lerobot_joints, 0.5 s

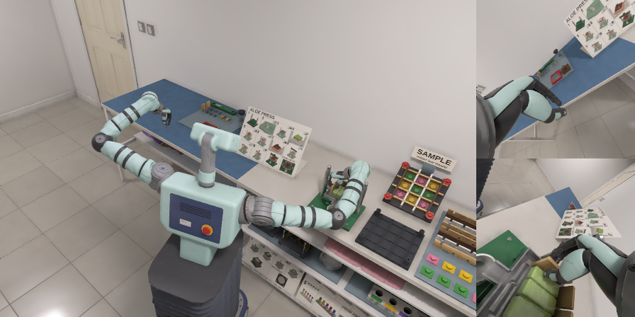R joints 39 78 0 70 144 -110 -35, 520 -492 132, 12 0 -99, 39 92 5, 17, tips 12 25 104, 20 54 105, 6 54 105. L joints 100 115 -58 112 131 -89 48, 454 398 314, 0 0 -100, -100 9 0, 1, tips 13 -29 104, 13 -49 105, 6 -37 62. Torso joints 160. Base. Camera -820 -451 1240, 75 26 -61, 35 -94 3
{"right_j1.pos": 39.1, "right_j2.pos": 77.7, "right_j3.pos": 0.0, "right_j4.pos": 70.3, "right_j5.pos": 143.8, "right_j6.pos": -110.1, "right_j7.pos": -35.5, "right_grip.pos": 21, "right_thumb_x.pos": 12.3, "right_thumb_y.pos": 24.7, "right_thumb_z.pos": 104.5, "right_index_x.pos": 19.8, "right_index_y.pos": 54.4, "right_index_z.pos": 105.3, "right_middle_x.pos": 5.7, "right_middle_y.pos": 54.5, "right_middle_z.pos": 105.2, "left_j1.pos": 99.7, "left_j2.pos": 115.4, "left_j3.pos": -58.1, "left_j4.pos": 111.9, "left_j5.pos": 131.2, "left_j6.pos": -89.0, "left_j7.pos": 47.6, "left_grip.pos": 1, "left_thumb_x.pos": 12.7, "left_thumb_y.pos": -29.3, "left_thumb_z.pos": 104.2, "left_index_x.pos": 13.4, "left_index_y.pos": -49.2, "left_index_z.pos": 105.1, "left_middle_x.pos": 5.5, "left_middle_y.pos": -36.8, "left_middle_z.pos": 62.2, "t1.pos": 159.7, "forward.pos": 0.0, "left.pos": 0.0, "turn_left.pos": 0.0}

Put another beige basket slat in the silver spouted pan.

{"right_j1.pos": 43.3, "right_j2.pos": 80.5, "right_j3.pos": -2.0, "right_j4.pos": 69.3, "right_j5.pos": 147.6, "right_j6.pos": -113.3, "right_j7.pos": -32.1, "right_grip.pos": 22, "right_thumb_x.pos": 12.4, "right_thumb_y.pos": 24.3, "right_thumb_z.pos": 104.5, "right_index_x.pos": 19.7, "right_index_y.pos": 54.5, "right_index_z.pos": 105.3, "right_middle_x.pos": 5.7, "right_middle_y.pos": 54.6, "right_middle_z.pos": 105.2, "left_j1.pos": 99.7, "left_j2.pos": 115.4, "left_j3.pos": -58.1, "left_j4.pos": 111.9, "left_j5.pos": 131.2, "left_j6.pos": -89.0, "left_j7.pos": 47.6, "left_grip.pos": 1, "left_thumb_x.pos": 12.8, "left_thumb_y.pos": -29.3, "left_thumb_z.pos": 104.2, "left_index_x.pos": 13.0, "left_index_y.pos": -48.8, "left_index_z.pos": 105.2, "left_middle_x.pos": 5.5, "left_middle_y.pos": -36.8, "left_middle_z.pos": 62.3, "t1.pos": 159.7, "forward.pos": -0.1, "left.pos": -0.1, "turn_left.pos": 0.0}
